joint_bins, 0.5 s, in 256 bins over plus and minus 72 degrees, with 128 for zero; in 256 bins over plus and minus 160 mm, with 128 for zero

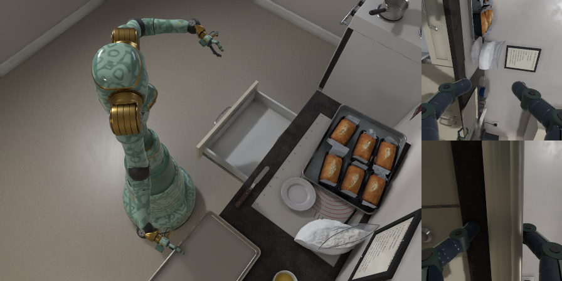R joints 0 7 92 49 108 -60 -127, 151 -524 901, 80 -60 -6, 4 -4 100, 18, tips 0 -15 96, 0 14 97. L joints -4 56 3 102 -55 45 -72, 397 248 1151, 62 -76 -21, 13 -17 98, 31, tips 0 21 96, 0 -21 97. Torso joints 571. Camera 207 -756 2271, 7 46 -89, 99 -12 2

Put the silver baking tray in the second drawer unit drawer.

128 128 128 128 128 128 128 8 128 134 128 128 121 128 128 128 128 128 128 128 128 95 128 128 128 128 128 128 128
